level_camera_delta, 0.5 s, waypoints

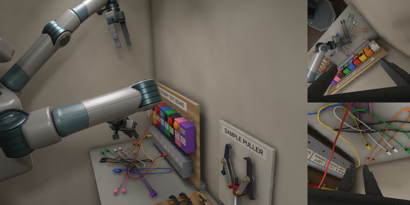R -144 570 1314, 28 70 65, -92 1 38, 26. L -162 86 1394, 22 97 -6, 28 0 96, 128. Base. Camera 1572, -2 28 96, 100 6 0

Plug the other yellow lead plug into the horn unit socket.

R491594531484451504500 L500500501 B500500500
